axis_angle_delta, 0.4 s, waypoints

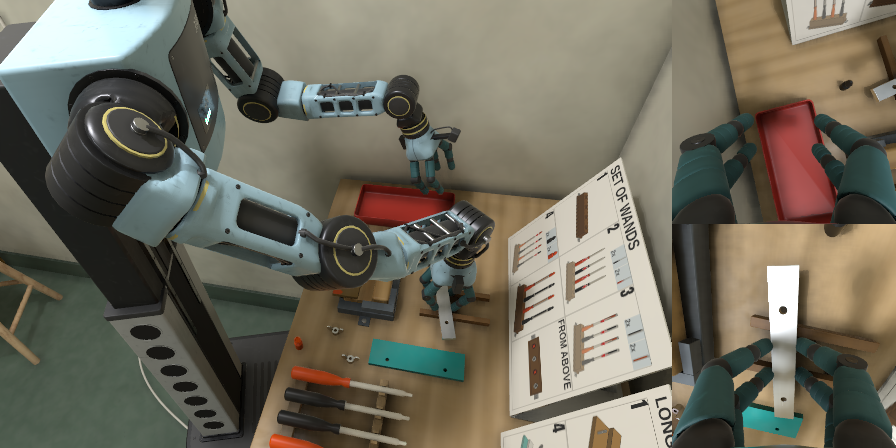R 492 -87 28, -9 1 -100, 99 -13 -9, 21, tips 18 -19 131, 19 19 131, -19 19 131, -19 -19 131. L 536 172 132, 39 -13 -91, -54 -83 -11, 62, tips 19 39 131, 19 -39 131, -19 -39 131, -19 40 131. Base. Camera 276 -602 837, 1 69 -73, 99 -10 -7

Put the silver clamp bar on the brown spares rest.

right position: 0.0 0.0 -0.4; rotation: 0.20 -0.92 0.34 0.1; gripper: 0.7; thumb: 0.0 0.7 -0.2; index: 0.0 -1.2 -0.4; middle: 0.0 -1.2 -0.4; ring: 0.0 1.0 -0.3
left position: 0.0 0.0 0.0; gripper: 6.3; thumb: 0.0 0.0 -0.1; index: 0.0 0.0 0.0; middle: 0.0 0.0 0.0; ring: 0.0 0.0 -0.1
